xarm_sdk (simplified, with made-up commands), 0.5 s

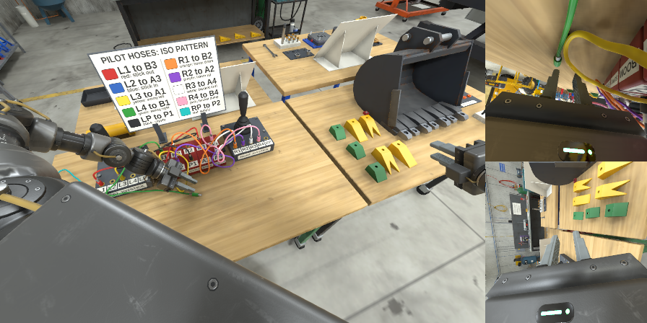R 635 -302 305, 83 35 -44, -20 -56 -81, 27. L 371 367 41, 24 -70 -67, 94 33 0, 27. Base. Head 25 53. Camera 118 32 693, 54 25 -80, 42 -91 0
right.set_servo_cartesian([635.0, -301.9, 305.2, -118.7, -23.1, -55.2])
right.set_gripper_position(211)
left.set_servo_cartesian([370.7, 367.2, 41.3, -179.8, 48.2, 109.4])
left.set_gripper_position(210)
base.move(0.0, 0.0, 0.0)
head.move(25.1, 53.1)

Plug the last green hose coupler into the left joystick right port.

right.set_servo_cartesian([634.5, -302.0, 305.5, -118.6, -23.2, -55.2])
left.set_servo_cartesian([349.7, 360.4, 27.0, -179.9, 48.1, 109.4])
head.move(25.0, 53.1)
